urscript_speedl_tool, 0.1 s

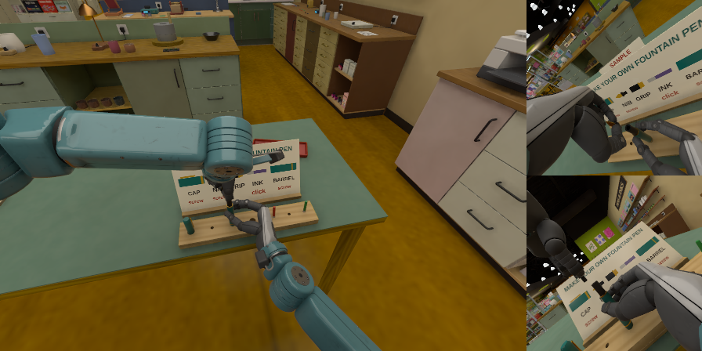R -79 439 339, -90 10 43, 42 -10 90, 10, tips 17 36 125, 22 62 127, 5 60 129. L -94 375 341, 0 100 -1, 57 -1 -82, 1, tips 18 -35 106, 19 -57 108, 6 -44 65. Base. Head -6 43. Camera 520, 0 68 73, 100 0 0

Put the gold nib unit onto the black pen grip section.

speedl(in_tool([0.000, 0.000, 0.000, 0.00, 0.00, 0.00]), a=5) # right
rq_move(255) # right
set_thumb([0.000, 0.000, 0.000]) # right
set_index([0.000, 0.000, 0.000]) # right
set_middle([0.000, 0.000, 0.000]) # right
speedl(in_tool([0.017, 0.011, 0.017, -0.01, 0.01, -0.31]), a=5) # left
rq_move(255) # left
set_thumb([0.000, 0.000, 0.000]) # left
set_index([0.000, 0.000, 0.000]) # left
set_middle([0.000, 0.000, 0.000]) # left
set_base([0.000, 0.000, 0.00])
set_head([0.00, 0.00])
